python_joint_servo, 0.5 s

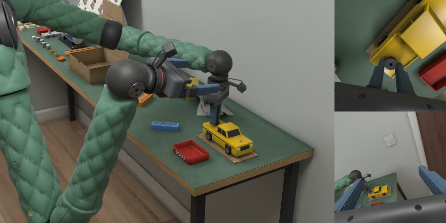R joints 8 16 45 144 -114 88 -3, 535 -463 443, 92 33 -20, 29 -93 -21, 110. L joints 60 22 -74 88 -117 94 14, 788 -6 74, -3 2 -100, -74 -68 1, 22. Torso joints 823. Base. Camera 71 -1605 935, 29 85 -43, 95 -32 0
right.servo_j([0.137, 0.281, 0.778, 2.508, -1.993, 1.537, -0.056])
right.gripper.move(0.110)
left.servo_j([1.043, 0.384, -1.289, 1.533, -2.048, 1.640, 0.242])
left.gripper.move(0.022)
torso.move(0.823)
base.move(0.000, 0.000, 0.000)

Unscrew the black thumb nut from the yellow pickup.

right.servo_j([0.137, 0.281, 0.775, 2.505, -1.995, 1.536, -0.057])
left.servo_j([0.936, 0.341, -1.129, 1.525, -2.185, 1.709, 1.279])
left.gripper.move(0.012)
